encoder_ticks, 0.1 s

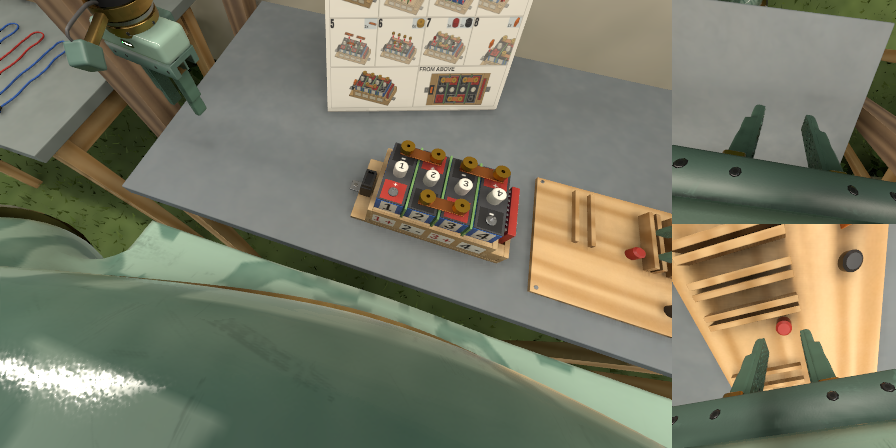R joints 98 76 -109 94 114 -86 -46, 436 -478 66, 0 0 -100, -100 1 0, 37. L joints 91 80 -80 123 129 -115 74, 373 368 174, 0 0 -100, 13 99 0, 42. Torso joints 346. Base. Head 19 68. Camera 118 19 499, 36 12 -92, 32 -95 0
3160,2909,813,3115,3349,1067,1524,37,3078,2958,1132,3453,3515,743,2887,42,346,0,0,2048,2262,2816

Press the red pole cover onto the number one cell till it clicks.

3145,2903,812,3109,3338,1088,1518,37,3078,2958,1132,3453,3515,743,2887,42,346,0,0,2048,2262,2816
